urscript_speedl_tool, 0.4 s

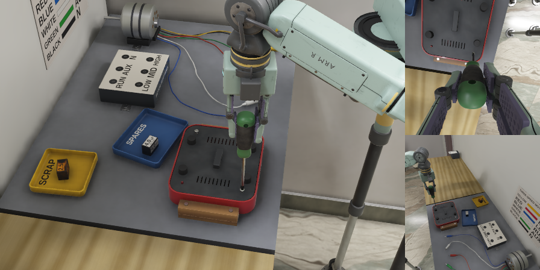R 77 663 732, 0 100 1, 100 0 -1, 31. Base. Camera 886, 0 68 73, 100 0 0

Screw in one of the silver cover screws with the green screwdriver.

speedl(in_tool([0.006, -0.001, 0.000, 0.00, 0.01, 1.99]), a=5)
rq_move(253)
set_base([0.000, 0.000, 0.000])
